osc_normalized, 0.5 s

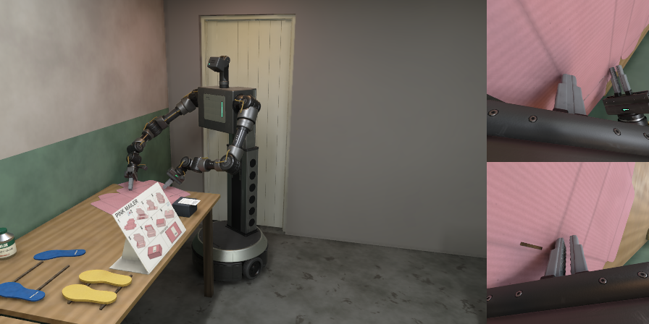R 653 -190 21, 46 55 -70, 44 54 71, 8. L 484 -67 23, 60 -39 -70, 59 -38 71, 0. Base. Camera 1607 1809 816, -66 -69 -28, -72 69 1

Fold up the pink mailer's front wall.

[-0.617, 0.098, 0.086, 0.221, -0.220, -0.069, 0.56, -0.148, 0.570, 0.269, -0.343, -0.179, -0.322, 0.49, 0.001, 0.000, 0.001]
